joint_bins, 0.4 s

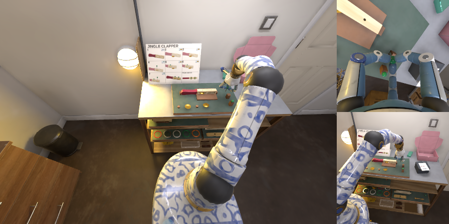R joints 34 47 14 71 -14 45 69, 643 -293 117, 28 -14 -95, 3 -99 15, 11, tips 0 -14 132, 12 6 133, -12 6 132. Torso joints 529. Base. Camera 13 147 724, 59 -3 -81, -5 -100 0

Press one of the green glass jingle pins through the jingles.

103 122 130 139 125 123 131 0 128 128 128 128 128 128 128 128 128 128 128 128 128
